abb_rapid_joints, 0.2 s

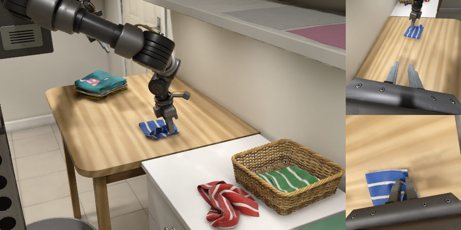R joints 64 32 -101 90 -50 -27 -36, 519 -203 22, 22 12 -97, -8 -99 -14, 13. L joints 68 68 -84 135 -39 -15 53, 426 214 257, 33 -61 -72, -94 -12 -33, 26. Torso joints 863. Camera -36 -1467 691, 37 83 -40, 91 -42 -2
T_ROB_R: MoveAbsJ [64.4,32.1,-101.1,90.0,-50.1,-27.4,-35.6], vmax, fine, tool0;
T_ROB_R: g_MoveTo 13.4;
T_ROB_L: MoveAbsJ [67.7,67.6,-84.3,134.5,-39.3,-14.6,53.4], vmax, fine, tool0;
T_ROB_L: g_MoveTo 25.9;
Set_torso [863.4];

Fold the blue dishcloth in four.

T_ROB_R: MoveAbsJ [64.6,32.9,-100.9,92.1,-50.9,-28.2,-34.4], vmax, fine, tool0;
